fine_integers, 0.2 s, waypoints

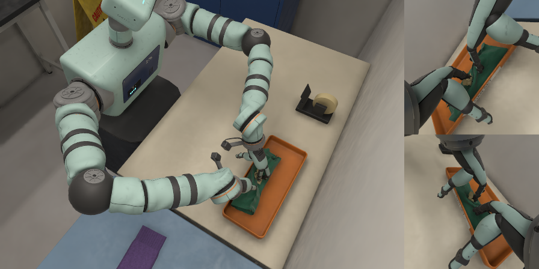R 554 -126 47, -39 14 -91, 79 55 -26, 81, tips 10 -25 96, 18 94 102, 4 96 105. L 570 -47 45, -28 4 -96, -94 19 28, 81, tips 13 10 103, 18 -88 105, 3 -92 105. Base. Camera 654 -457 883, -28 44 -85, 85 52 -1
55386,-12561,4679,-13158,-23719,938,8060,1013,-2456,9640,1807,9425,10210,416,9553,10458,56969,-4685,4530,18547,-22725,-3078,8060,1307,1020,10307,1787,-8794,10464,326,-9219,10451,0,0,0

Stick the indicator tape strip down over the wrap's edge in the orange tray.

55471,-12605,4642,-13168,-23716,939,8060,1003,-2473,9648,1808,9489,10212,373,9689,10436,56419,-4553,4530,18438,-22785,-2897,8060,1312,1033,10303,1781,-8951,10448,335,-8866,10478,-10,26,1
